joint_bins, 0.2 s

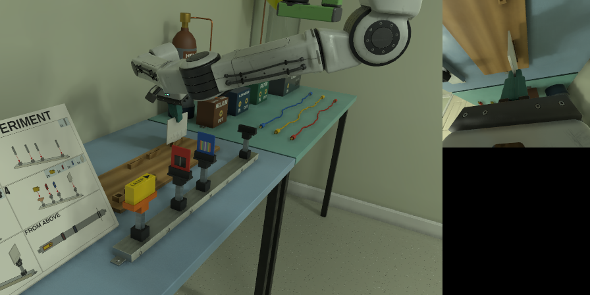R joints -21 69 81 56 -86 -73 59, 926 -199 111, 1 -37 -93, 100 0 1, 3. Torso joints 468. Base. Camera 209 901 541, 41 -83 -37, -88 -47 8

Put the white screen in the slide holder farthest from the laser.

128 129 128 129 128 127 127 0 128 128 128 128
